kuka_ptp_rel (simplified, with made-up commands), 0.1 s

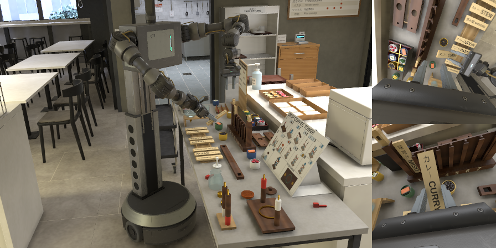R joints 57 -1 -124 90 9 -45 -98, 402 170 134, 43 65 -63, 82 -57 -3, 35. L joints 102 35 -114 116 -71 2 -43, 469 248 331, 0 0 -100, -53 -85 0, 34. Torso joints 930. Base. Camera 1722 -1397 855, -66 66 -35, 71 70 -3

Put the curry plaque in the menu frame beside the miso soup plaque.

R: PTP_REL {A1 -1.62, A2 1.64, A3 1.02, A4 -1.11, A5 5.02, A6 4.07, A7 -5.19}
R: GRIP(25.3)
L: PTP_REL {A1 1.11, A2 -2.77, A3 0.74, A4 -2.39, A5 -0.45, A6 2.24, A7 1.35}
